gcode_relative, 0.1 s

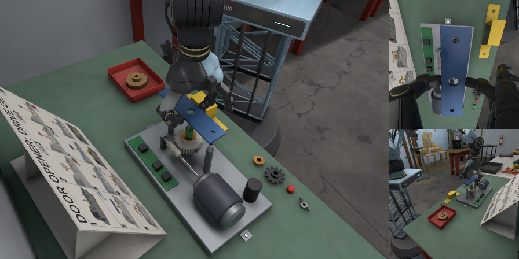R 717 82 169, -3 1 -100, -91 42 3, 44, tips 0 -36 159, 30 104 173, 0 31 159, -30 94 176. Camera 1167 286 676, -61 -26 -75, -46 89 7

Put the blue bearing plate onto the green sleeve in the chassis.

G91 G1 X0.1 Y0.2 Z-1.3 A-0.3 B0.2 C0.2 S29.1
M100 (thumb) 0.0 -0.5 1.3
